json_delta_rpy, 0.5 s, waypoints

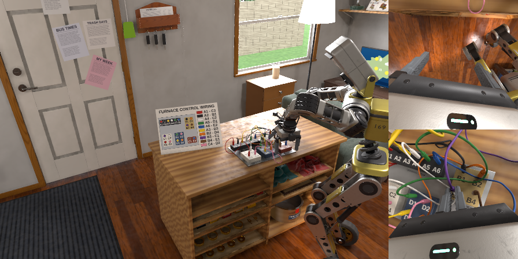R 494 -106 72, 57 -7 -82, -13 -99 0, 11. L 331 190 169, 0 0 -100, -72 -70 0, 110. Base. Camera 78 1572 990, 46 -77 -45, -87 -49 -5

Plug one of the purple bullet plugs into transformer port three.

{"right": {"position": {"x": 3.3, "y": -11.7, "z": -0.2}, "grip": 0.00}, "base": {"forward": 0.0, "left": 0.1, "turn_left": 0.0}}
